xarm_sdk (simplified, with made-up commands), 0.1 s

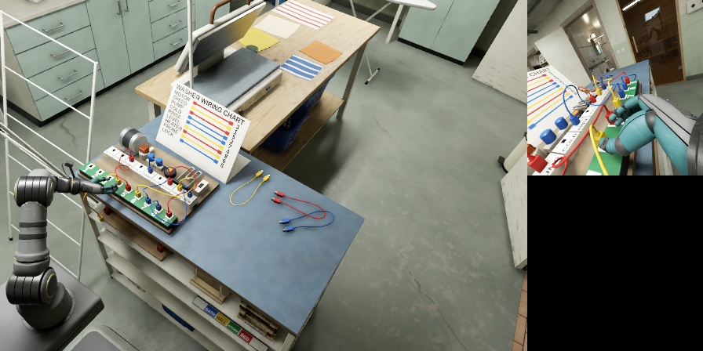R 509 203 989, 92 -2 -40, -4 -100 -5, 30, tips 12 18 104, 18 61 106, 3 62 105. Base. Camera -71 -706 2156, 62 29 -73, 53 -84 12
arm.set_servo_cartesian([509.2, 202.8, 989.0, -172.3, -66.5, -9.5])
arm.set_gripper_position(320)
arm.move_thumb(12.4, 18.2, 104.3)
arm.move_index(17.7, 60.6, 105.6)
arm.move_middle(3.4, 61.6, 105.5)
base.move(0.0, 0.0, 0.0)

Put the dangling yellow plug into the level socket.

arm.set_servo_cartesian([468.6, 203.2, 1015.5, -172.6, -66.5, -9.4])
arm.set_gripper_position(313)
arm.move_thumb(12.3, 18.3, 104.3)
arm.move_index(17.6, 60.4, 105.5)
arm.move_middle(3.3, 61.2, 105.5)
